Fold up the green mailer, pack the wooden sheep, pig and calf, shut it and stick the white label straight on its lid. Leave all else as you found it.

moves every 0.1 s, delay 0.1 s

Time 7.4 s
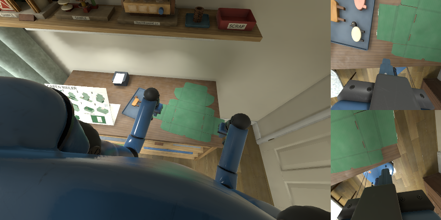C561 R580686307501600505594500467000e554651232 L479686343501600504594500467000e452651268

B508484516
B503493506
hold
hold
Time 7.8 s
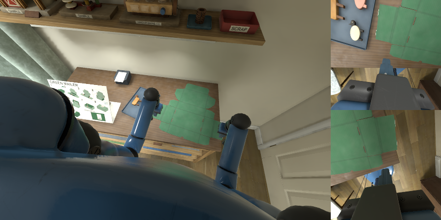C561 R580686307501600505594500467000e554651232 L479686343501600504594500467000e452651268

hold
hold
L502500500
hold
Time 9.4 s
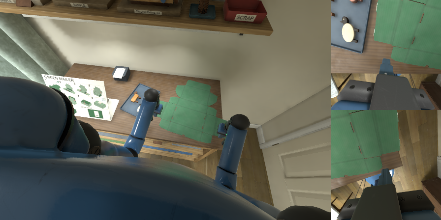C561 R581687307502600505594500467000e555651232 L480687343501600504595500467000e453651268

hold
hold
R500500500
hold
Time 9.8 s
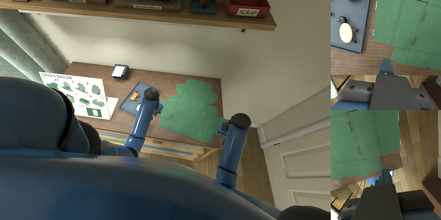C561 R581685307502600505594500467000e555651232 L480685343501600505594500467000e453651268

L500500499
R502501504 L502501504
R506503515 L506503515
R511505527499500500500 L511505527499500500500
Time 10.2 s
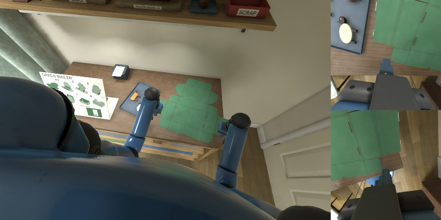C561 R582686310502600505594500467000e556651236 L481686346501600505595500467000e455651272

R515507537 L515507537
R517508543499500501500 L517508543499500501500
R517508544498500501500 L517507545499500501500
R517507544 L517507544499501500500
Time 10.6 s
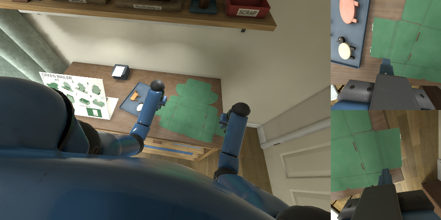C561 R588689325501600503595500467000e560648247 L487689361500600502594500467000e459648283

R516507543499501500500 L516507543499501500500
R516507542 L516507543
R516508542500500500500 L516508542500500500500
R515511539500500500500 L515511539500500500500
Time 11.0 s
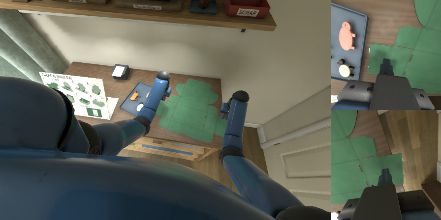C561 R596693347500600500594500467000e569637271 L495693382500600500594500466000e468636307

R512515531 L512515532500500500500
R509517523500500500500 L509517523
R505515515 L506515514
R503510508 L503511508
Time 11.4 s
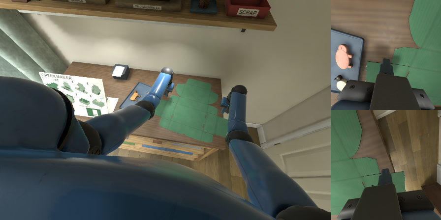C561 R600700357500600499594500467000e573628281 L499699392500600500594500467000e471627317

R501505503 L501505503
hold
hold
R497508501 L503508500
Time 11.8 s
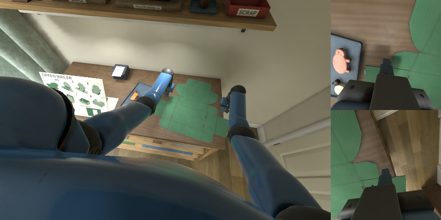C561 R600702358500600500594500467000e574624285 L499701394500600500594500467000e473624321

R495515503 L505515500
R495514503 L504514500
R497510502 L503511500
R497508501 L503508499
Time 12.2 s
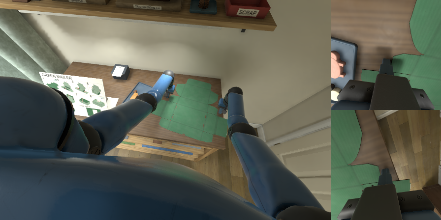C561 R598707359500600500594500467000e574622287 L501707394500600500594500466000e474621323

R496505501 L504505498
R493505502 L507505496
R490504503 L510505496499500500500
R491503503 L509503496
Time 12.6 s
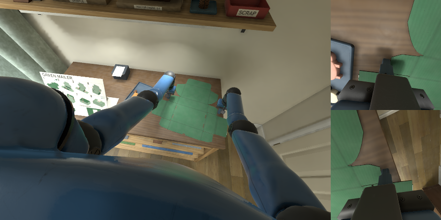C560 R597708361501600500594499467000e574620291 L503708395499600501594501466000e477617327

R494502503501500502500 L507502497499500498500
R494499503503500507500 L507499497497500493500
R494495503504500512500 L507496497496500488500
R493490503505500512500 L508490497495500488500
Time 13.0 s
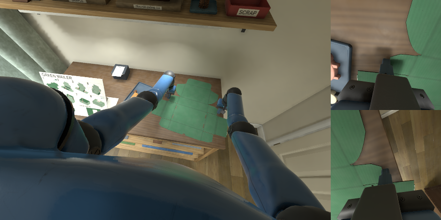C561 R597707360496600501594505466000e574621289 L503707394504600499594496467000e475619325

R491485502504500510500 L508484496496500490500
R488482502502500503500 L510481495499500496500
R488483503499500496500 L510483494501500503500
R497495500497499492500 L502495498503501508500
